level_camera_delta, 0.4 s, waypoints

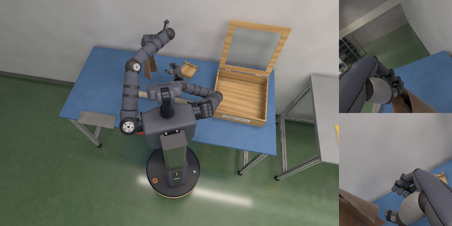R -50 1206 1012, -74 34 58, 61 -1 79, 40, tips 15 20 124, 21 74 125, 4 75 125, -13 75 121, -27 77 109. L -196 1042 1075, -33 92 22, 94 34 -1, 0, tips 15 -40 124, 24 -51 126, 4 -49 125, -12 -47 122, -28 -49 110. Base. Camera 2341, -3 88 47, 100 4 0

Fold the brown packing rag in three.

R498501500499500500499t500500500m500500499l500500500 L500500501t502482493i497512495m501504498 B500500500
